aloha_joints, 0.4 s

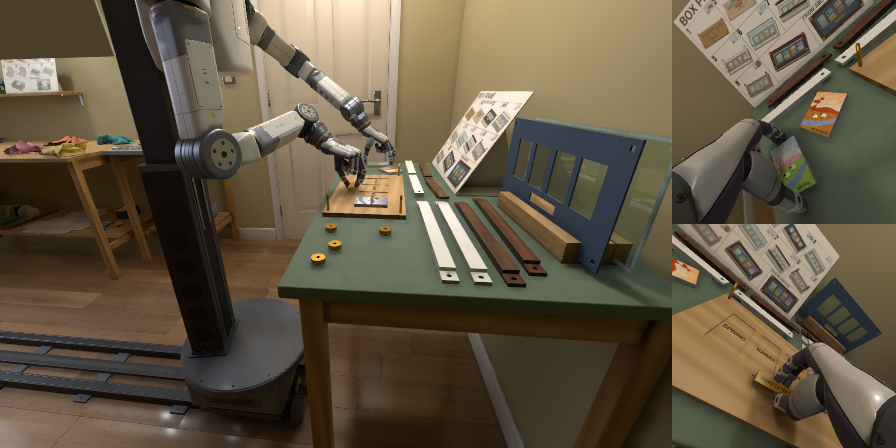R joints 0 9 -55 108 -40 -86 68, 396 -33 835, 16 -10 -98, 95 -27 18, 11, tips 15 32 124, 24 57 126, 6 59 125, -10 43 56, -22 42 51. L joints 55 59 -95 92 32 -28 54, 537 311 821, 0 0 -100, -97 23 0, 92, tips 15 7 124, 23 -100 126, 7 -101 125, -10 -40 66, -21 -39 60. Torso joints 810. Base. Camera 299 -889 1078, 5 92 -40, 100 -6 -3
[0.957, 1.029, -1.650, 1.603, 0.561, -0.484, 0.950, 0.96, 0.015, 0.007, 0.124, 0.023, -0.100, 0.126, 0.007, -0.101, 0.125, -0.010, -0.040, 0.066, -0.021, -0.039, 0.060, 0.001, 0.158, -0.951, 1.879, -0.698, -1.503, 1.187, 0.12, 0.015, 0.032, 0.124, 0.024, 0.057, 0.126, 0.006, 0.059, 0.125, -0.010, 0.043, 0.056, -0.022, 0.042, 0.051, 0.810, 0.000, 0.000, 0.000]

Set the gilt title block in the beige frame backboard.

[0.942, 1.020, -1.644, 1.587, 0.545, -0.475, 0.958, 0.96, 0.015, 0.007, 0.124, 0.023, -0.101, 0.125, 0.007, -0.101, 0.125, -0.010, -0.040, 0.066, -0.021, -0.039, 0.060, 0.001, 0.149, -0.959, 1.856, -0.716, -1.498, 1.200, 0.00, 0.017, 0.047, 0.119, 0.022, 0.050, 0.123, 0.006, 0.053, 0.122, -0.011, 0.043, 0.056, -0.022, 0.042, 0.050, 0.810, 0.000, 0.000, 0.000]
